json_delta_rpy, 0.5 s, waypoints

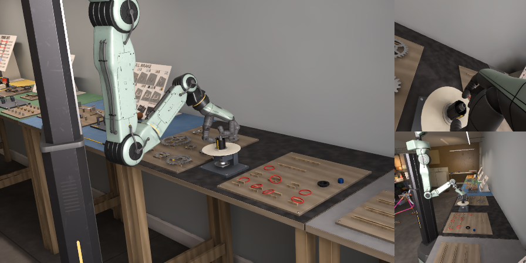R 429 190 103, -1 0 -100, 100 -4 -1, 33, tips 21 21 132, 21 92 133, 8 53 90, -13 48 80. Base. Camera -66 -1510 691, 22 93 -29, 96 -26 -8

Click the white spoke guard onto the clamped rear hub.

{"arm": {"position": {"x": -0.1, "y": 0.0, "z": 39.6}, "rotation": {"roll": 0.0, "pitch": 0.1, "yaw": 0.0}, "grip": 0.29, "thumb": {"thumb_x": -0.7, "thumb_y": -0.5, "thumb_z": 0.3}, "index": {"index_x": -0.1, "index_y": -0.1, "index_z": 0.0}, "middle": {"middle_x": 0.0, "middle_y": 0.0, "middle_z": 0.1}, "ring": {"ring_x": 0.1, "ring_y": 0.4, "ring_z": -0.5}}}
